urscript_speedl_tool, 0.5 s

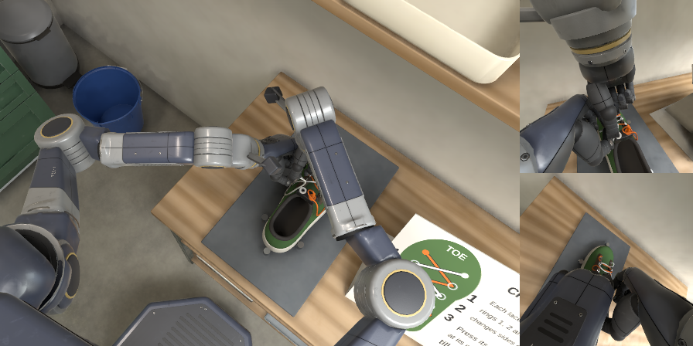R 138 815 313, -25 86 -45, 73 47 49, 7, tips 18 30 107, 18 61 108, 6 43 74, -10 41 65, -22 40 59. L 130 826 322, 45 83 -33, -61 1 -79, 0, tips 18 -38 106, 19 -53 108, 7 -44 67, -10 -41 60, -22 -41 54. Base. Camera 1011, 6 93 37, 100 -6 0

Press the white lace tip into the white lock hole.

speedl(in_tool([-0.019, 0.010, 0.000, -0.16, 0.38, -0.39]), a=5) # right
rq_move(255) # right
set_thumb([0.000, 0.008, 0.000]) # right
set_index([0.001, -0.015, 0.001]) # right
set_middle([0.000, 0.000, 0.000]) # right
set_ring([0.000, 0.000, 0.000]) # right
set_little([0.000, 0.000, 0.000]) # right
speedl(in_tool([0.006, 0.000, 0.019, -0.04, 0.58, 0.01]), a=5) # left
rq_move(255) # left
set_thumb([0.000, 0.000, 0.000]) # left
set_index([0.000, 0.000, 0.000]) # left
set_middle([0.000, 0.000, 0.000]) # left
set_ring([0.000, 0.000, 0.000]) # left
set_little([0.000, 0.000, 0.000]) # left
set_base([0.000, 0.000, 0.000])
